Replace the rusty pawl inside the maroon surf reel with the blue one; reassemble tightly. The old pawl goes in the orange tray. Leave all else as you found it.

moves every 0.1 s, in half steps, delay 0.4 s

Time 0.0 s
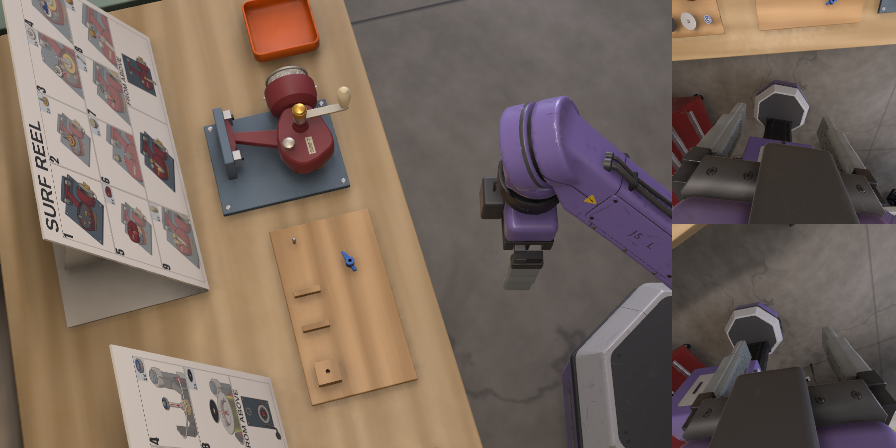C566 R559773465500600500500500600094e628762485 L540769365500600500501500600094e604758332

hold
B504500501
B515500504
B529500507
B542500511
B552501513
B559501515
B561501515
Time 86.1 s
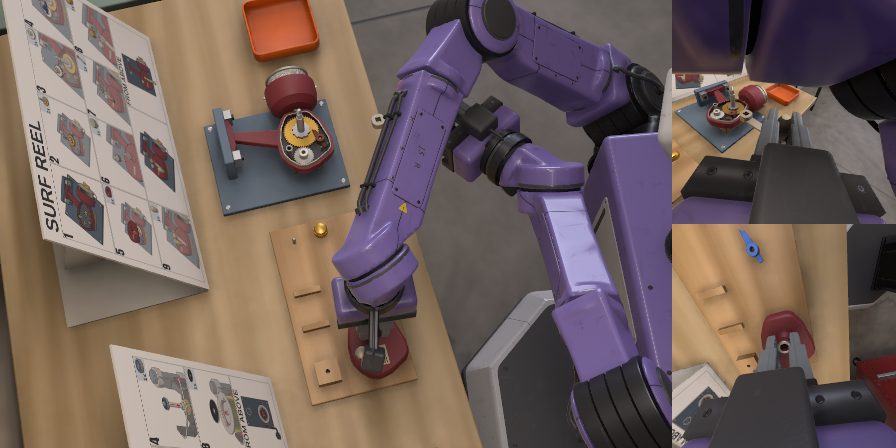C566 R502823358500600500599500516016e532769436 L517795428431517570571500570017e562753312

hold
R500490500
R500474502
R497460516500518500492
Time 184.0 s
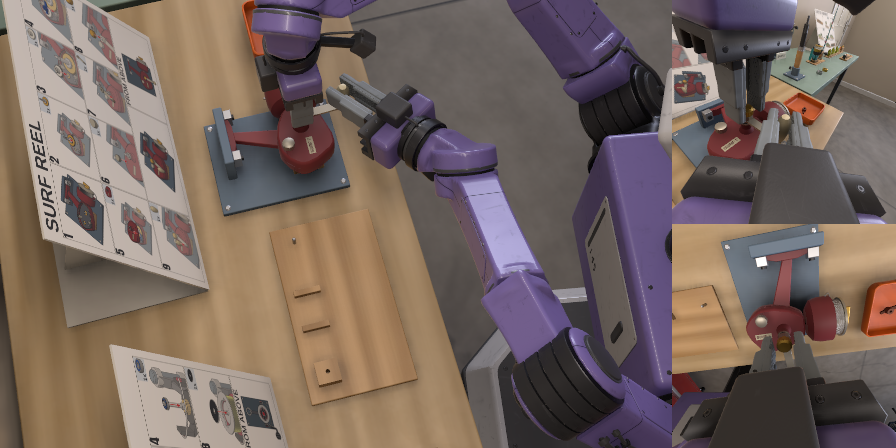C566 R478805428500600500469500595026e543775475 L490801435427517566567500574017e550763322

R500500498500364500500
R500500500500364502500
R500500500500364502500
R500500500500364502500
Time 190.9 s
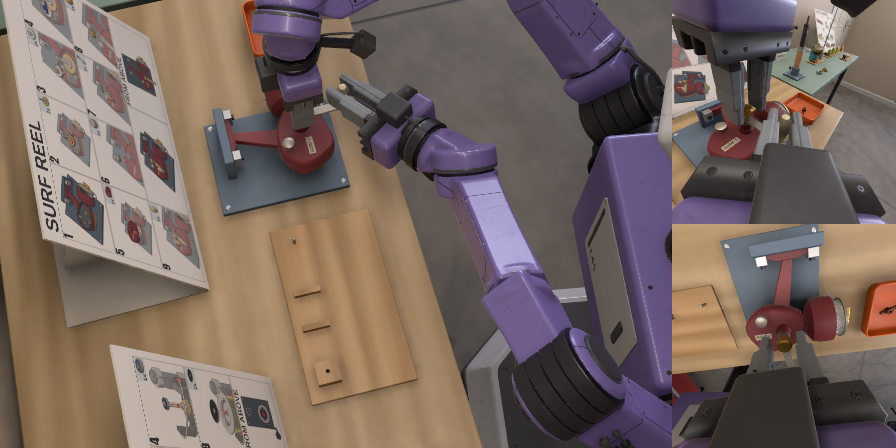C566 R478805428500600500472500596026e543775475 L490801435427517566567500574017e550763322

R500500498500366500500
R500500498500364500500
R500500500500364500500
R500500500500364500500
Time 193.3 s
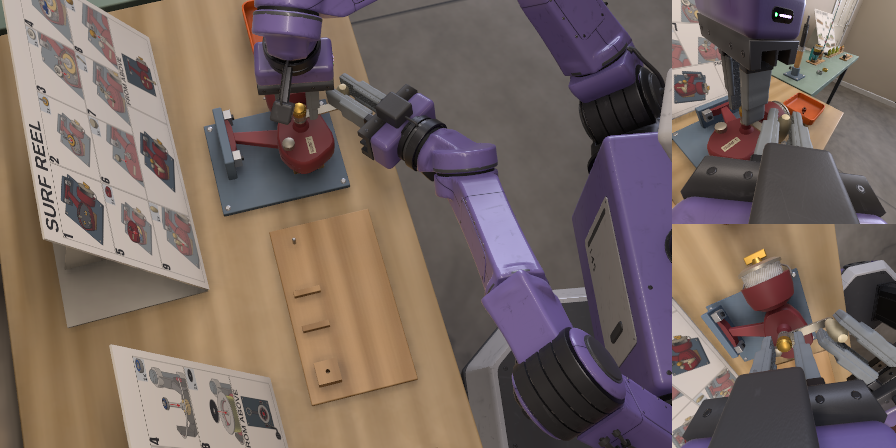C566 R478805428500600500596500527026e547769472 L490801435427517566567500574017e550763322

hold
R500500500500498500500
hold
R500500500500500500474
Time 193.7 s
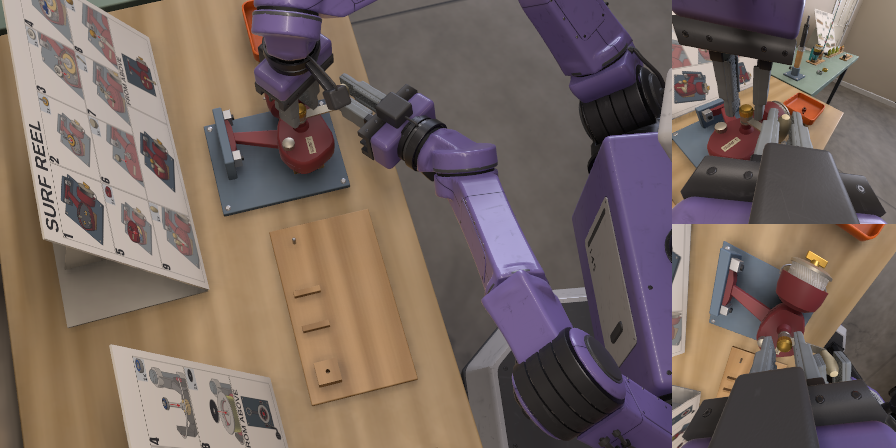C566 R478805428500600500557500582026e547769472 L490801435427517566567500574017e550763322

hold
hold
hold
hold
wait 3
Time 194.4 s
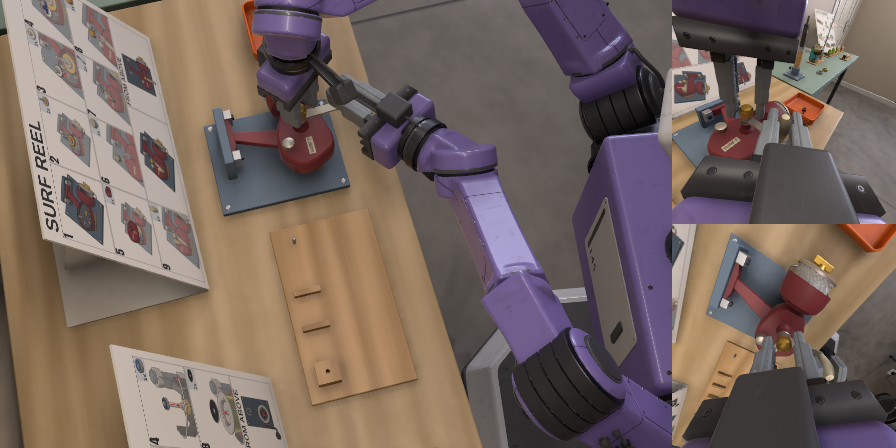C566 R478805428500600500555500583026e547769472 L490801435427517566567500574017e550763322

R500500498500522500500
R500500498500562500500
R500500500500598500500
R500500500500616500500
R500500500500620500500
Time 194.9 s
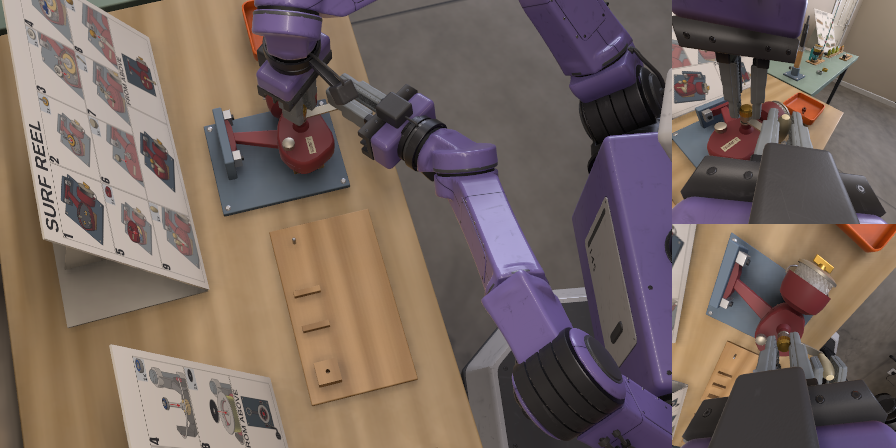C566 R478805428500600500558500582017e547769472 L490801435427517566567500574017e550763322

R500500500500620500500
R500500500500620500500
R500500500500622500500
R500500500500622500500
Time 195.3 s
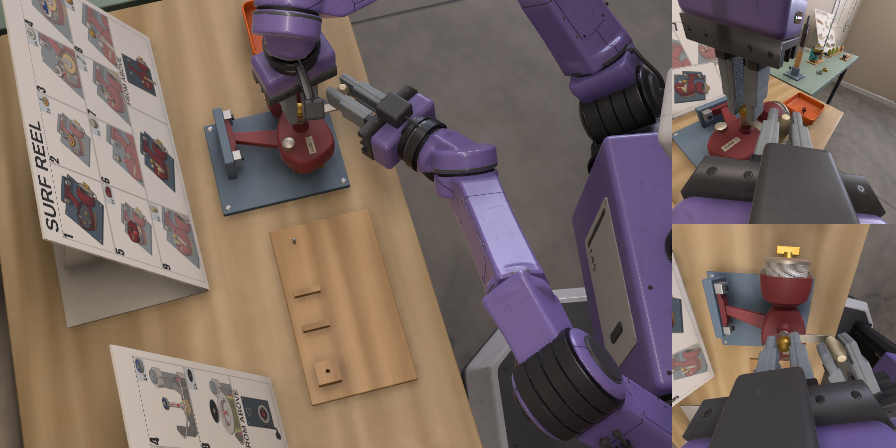C566 R478805428501600500595500531017e547769472 L490801435427517566567500574017e550763322

R500500500502622500500
R500500500502620500500
R500500500502620500500
R500500500500622500500
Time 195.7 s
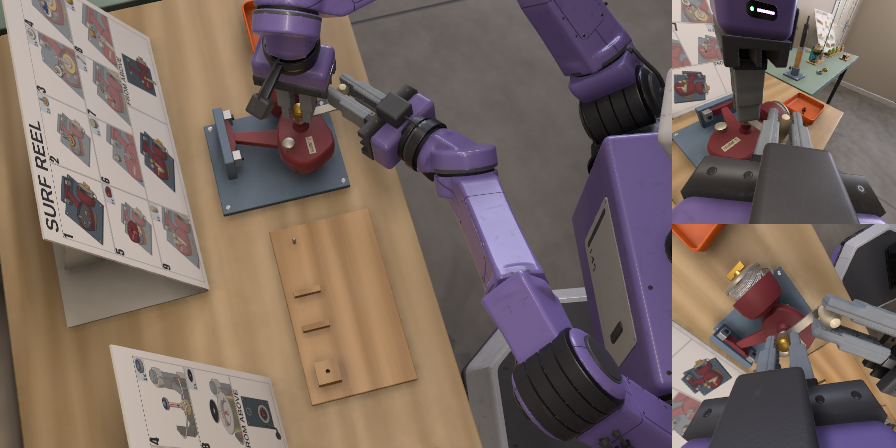C566 R478805428500600499591499458017e546770473 L490801435427517566567500574017e550763322

R502500500500622500500e494510506
R502500500500622500500
R502500500502620500500
R500500500502598500500
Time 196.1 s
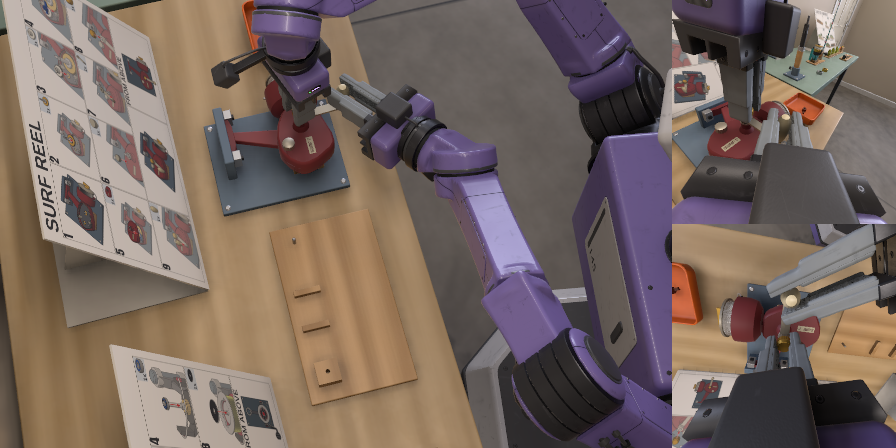C566 R478805428500600500547500412017e546770473 L490801435427517566567500574017e550763322

R500500500502560500500
hold
R500500500500506500500
hold
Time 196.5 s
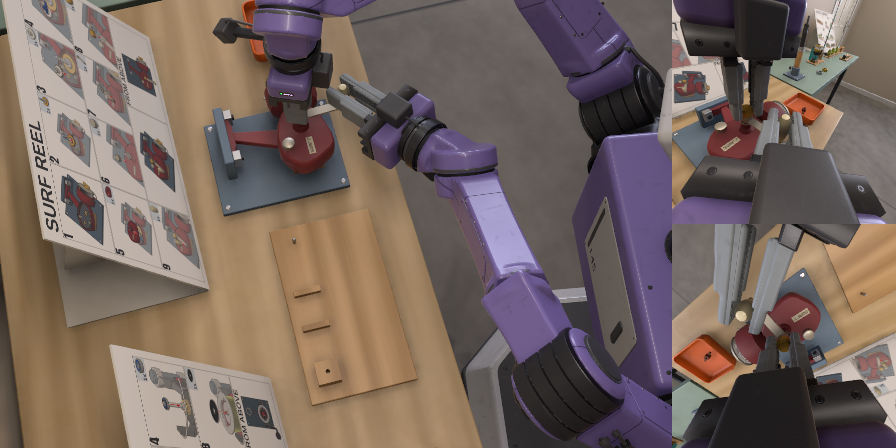C566 R478805428500600500468500405017e545772474 L490801435427517566567500574017e550763322

hold
R502500500500522500500
R502500500500544500500
R502500500500560500500
R500500500502564500500
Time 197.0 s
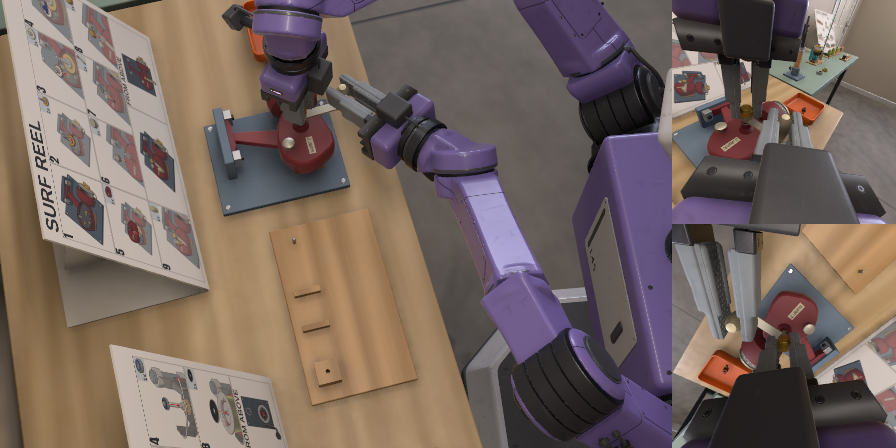C566 R478805428500600500458500409017e545772474 L490801435427517566567500574017e550763322

R500500498502566500500
R500500498502566500500
R500500500500566500500
R502500500500564500500
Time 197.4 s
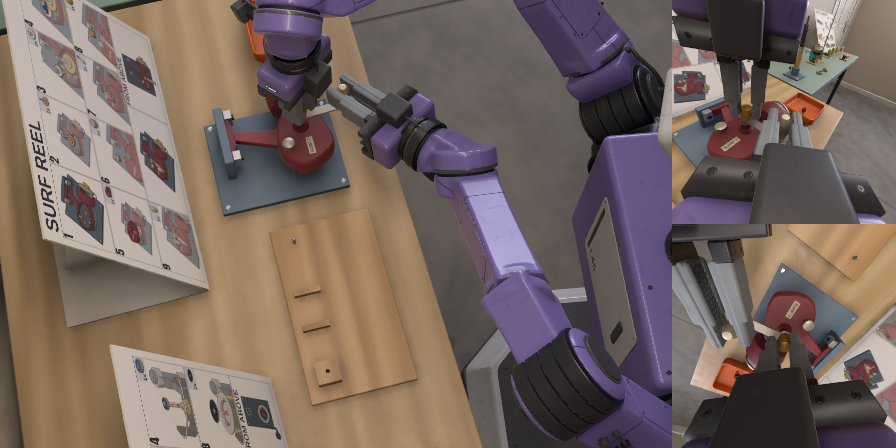C566 R478805428500600499436499423017e545772474 L490801435427517566567500574017e550763322

R502500500500564500500
R500500498500566500500
R500500498500566498500
R500500498500562498500
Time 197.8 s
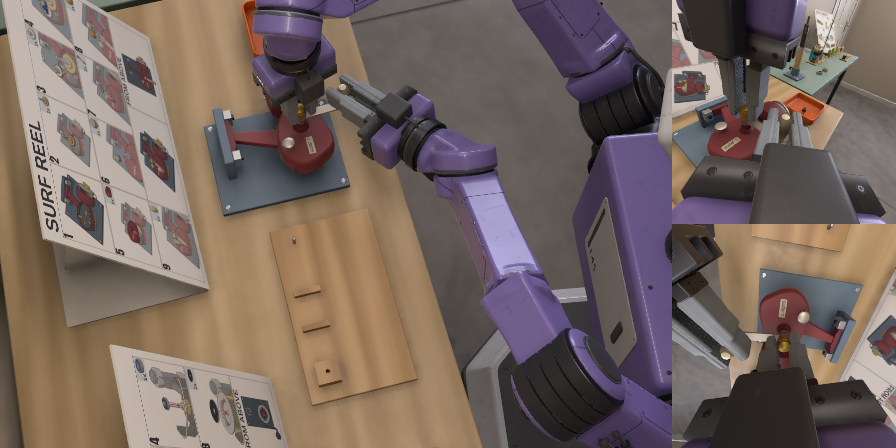C566 R478805428500600500411500454017e545773474 L490801435427517566567500574017e550763322

R500500500500544500500
hold
hold
hold
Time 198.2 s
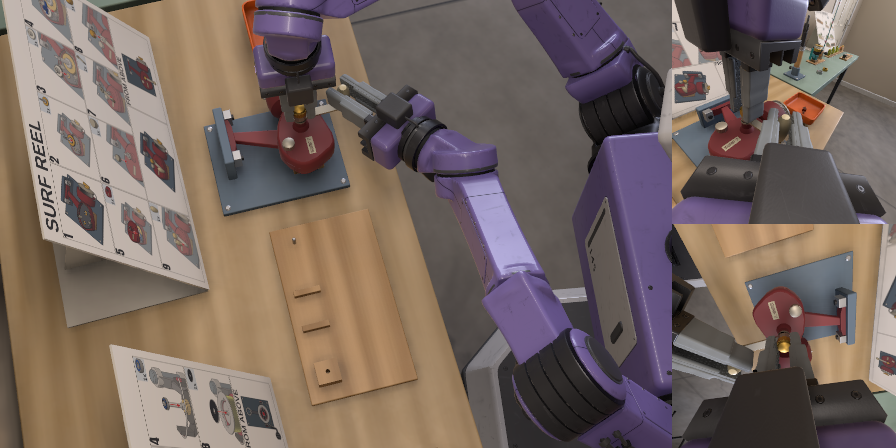C566 R478805428500600500400500492017e544773474 L490801435427518566567500574017e550763322

hold
hold
hold
R502500502
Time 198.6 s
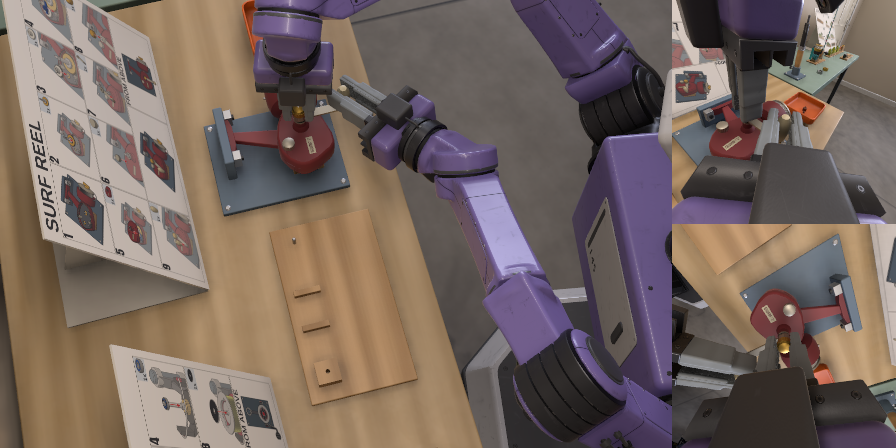C566 R478805428500600500400500505017e544773474 L490801435427518566567500574017e550762322

hold
hold
L500500502500500500500
hold
hold
hold
L500500500500500500500
hold
hold
hold
R500500502500500500514 L500500502500500500520
R500500502500500500512
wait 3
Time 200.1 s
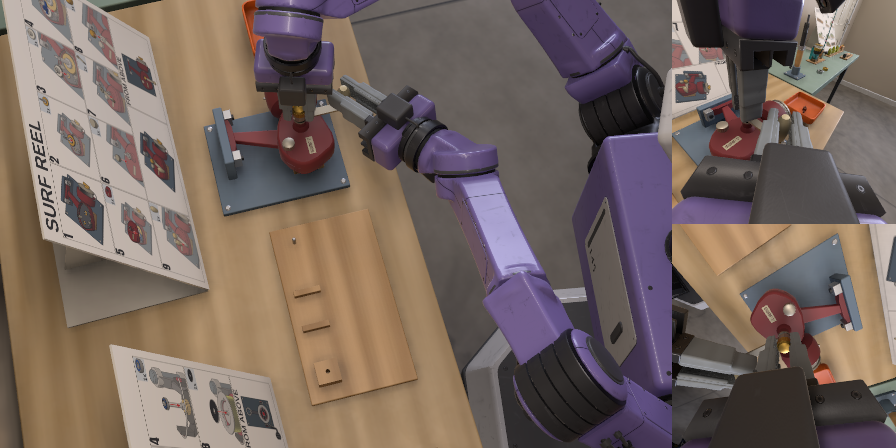C566 R478805428500600500400500506019e544773474 L490801435427518566567501574017e550762322

R502490500 L507498491
R502472500 L519494483502498500500
R502446500 L540488465
R500422498 L560482446
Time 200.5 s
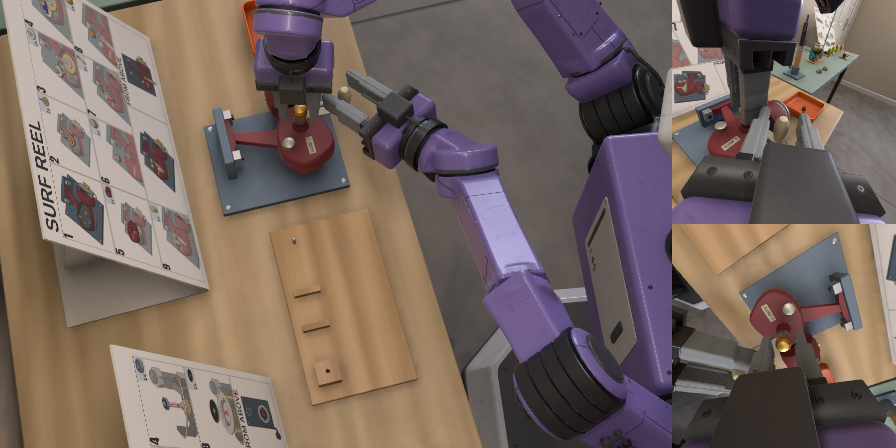C566 R478805428500600500400500506029e544773474 L490801435427518566567501574037e550762322

R500418498 L564482441
R500430498 L555486450
R500456500 L536492469
R500478502 L517496487
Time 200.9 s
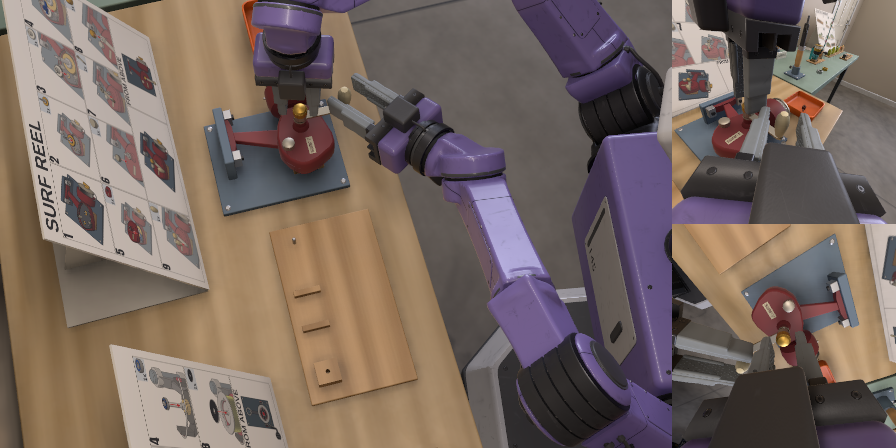C566 R478799429500600500400500506029e545770471 L495800431426517566567500575037e553760317

L506500496
hold
hold
hold
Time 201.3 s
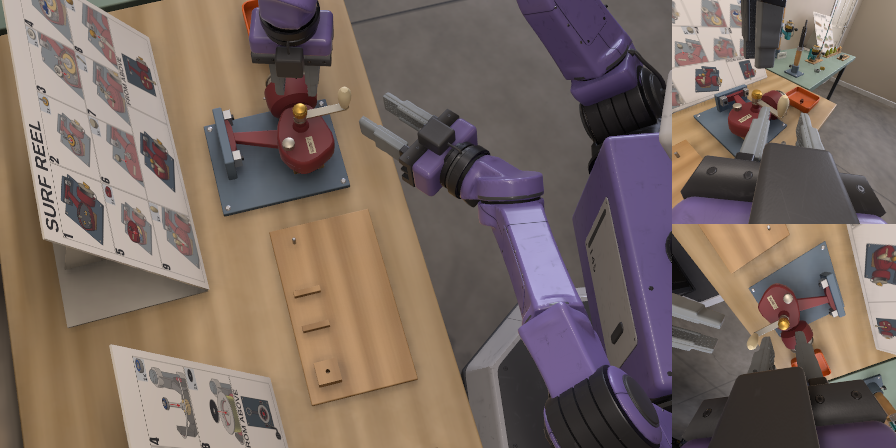C566 R478788428500600500400500506029e546765465 L504798423426517566566500575037e557757310

hold
hold
hold
R500500498
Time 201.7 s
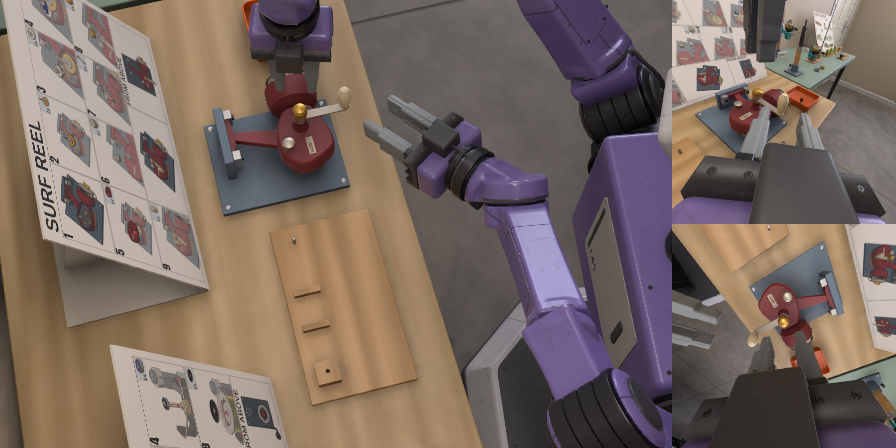C566 R478788428500600500400500506029e546765465 L504798423426517565566500575037e557756310

hold
hold
hold
R500500500
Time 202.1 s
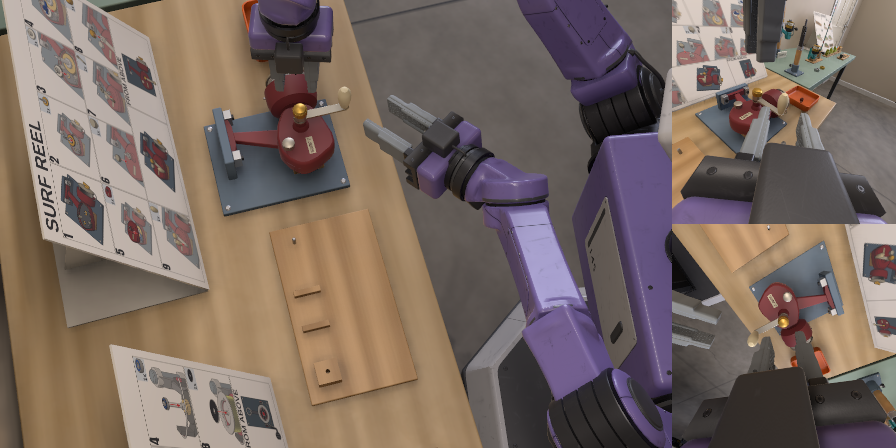C566 R478788428500600500400500506029e546765465 L504798423426517565566500575037e557756310

hold
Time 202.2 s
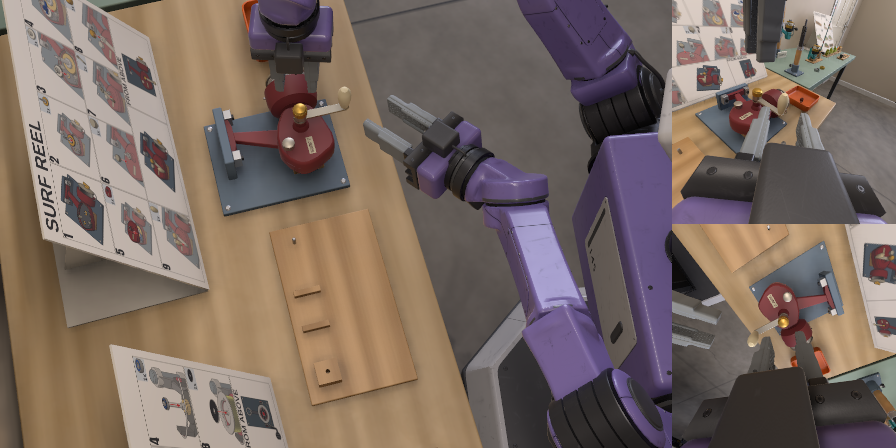C566 R478788428500600500400500506029e546765465 L504798423426517565566500575037e557756310

hold
hold
hold
R500500500
done
